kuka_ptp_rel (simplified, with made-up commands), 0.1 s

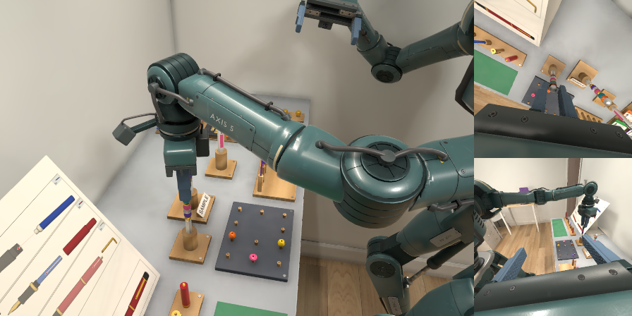R joints 40 31 -8 109 -70 88 -45, 420 -114 332, -3 96 -27, 99 7 15, 110. L joints 81 28 -69 54 73 -99 -135, 612 257 156, 1 0 -100, 37 -93 0, 21. Torso joints 414. Camera 400 700 593, 20 -77 -61, -96 -26 1

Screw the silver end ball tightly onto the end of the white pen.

L: PTP_REL {A1 -0.46, A2 -0.15, A3 1.09, A4 0.06, A5 -0.91, A6 -0.46, A7 11.69}
